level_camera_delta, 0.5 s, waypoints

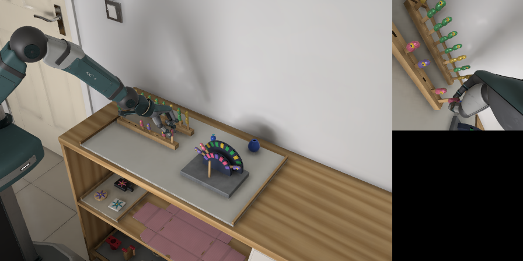R -93 993 1257, 38 90 -21, 59 -6 80, 1, tips 15 36 124, 16 59 125, 6 44 73. Base. Camera 1075, 0 62 79, 100 0 0

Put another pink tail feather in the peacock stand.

R494471499501500500499t501502500i500500499m500500501 B500500500
